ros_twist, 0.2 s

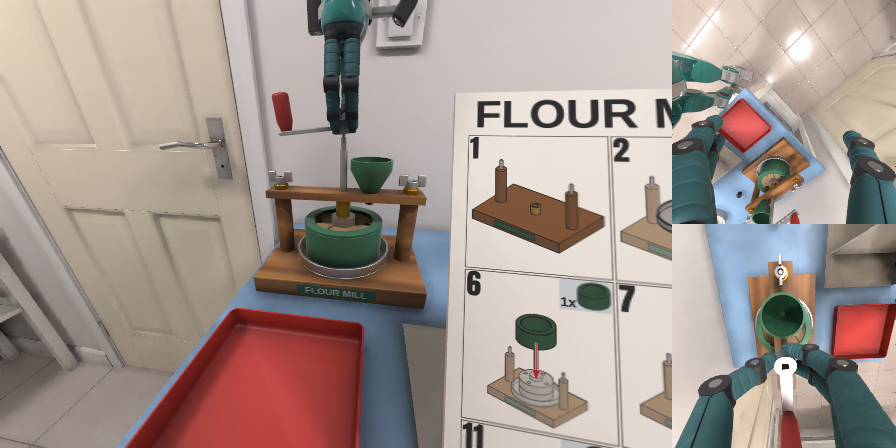R 537 -123 1070, -1 -2 -100, -92 39 0, 11, tips 0 -16 145, 12 8 146, -12 16 147. L 425 201 1147, 1 -1 -100, 92 38 0, 126, tips 0 75 145, 12 -74 147, -12 -74 147. Base. Head -14 24. Camera 197 -23 1066, 88 -23 -41, -25 -97 0

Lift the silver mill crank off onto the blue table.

right_twist: {linear: {x: 0.000, y: 0.002, z: 0.048}, angular: {x: 0.00, y: 0.00, z: 0.00}}
right_gripper: {position: 0.000}
right_thumb: {thumb_x: 0.000, thumb_y: 0.010, thumb_z: -0.005}
right_index: {index_x: 0.000, index_y: -0.006, index_z: -0.001}
right_middle: {middle_x: 0.000, middle_y: -0.005, middle_z: -0.005}
left_twist: {linear: {x: 0.000, y: 0.000, z: 0.000}, angular: {x: 0.00, y: 0.00, z: 0.00}}
left_gripper: {position: 0.126}
left_thumb: {thumb_x: 0.000, thumb_y: 0.000, thumb_z: 0.000}
left_index: {index_x: 0.000, index_y: 0.000, index_z: 0.000}
left_middle: {middle_x: 0.000, middle_y: 0.000, middle_z: 0.000}
cmd_vel: {linear: {x: 0.000, y: 0.000}, angular: {z: 0.00}}
head: {pan: 0.00, tilt: 0.00}
